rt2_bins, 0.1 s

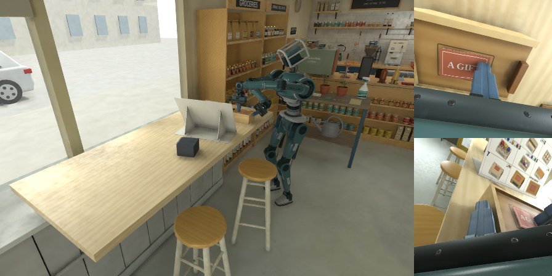R 477 220 1085, 82 53 -20, 51 -54 67, 0. L 574 132 1102, 0 0 -100, 68 -74 0, 0. Base. Camera 1299 1861 1739, -23 -87 -43, -97 26 -1

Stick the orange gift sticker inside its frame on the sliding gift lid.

0 128 128 128 128 128 128 255 125 131 128 128 128 128 255 128 128 128
